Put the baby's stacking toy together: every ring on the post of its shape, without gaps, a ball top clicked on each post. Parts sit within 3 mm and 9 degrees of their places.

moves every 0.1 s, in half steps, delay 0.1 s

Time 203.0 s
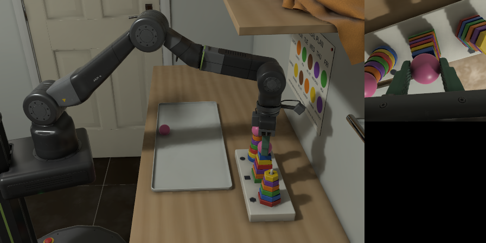C529 R558669499500600500478500402042e474582527

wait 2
R498506502
R498496502
R498494502
hold
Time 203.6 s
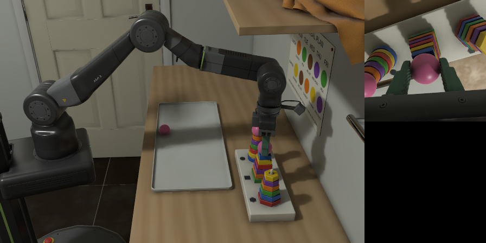C529 R558669499500600500478500402042e474582527

hold
R498494502500500498517
hold
hold
hold
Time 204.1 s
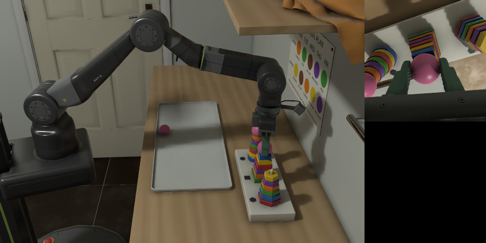C529 R558669499500600500478500402042e474581527

hold
hold
hold
R496498502
hold
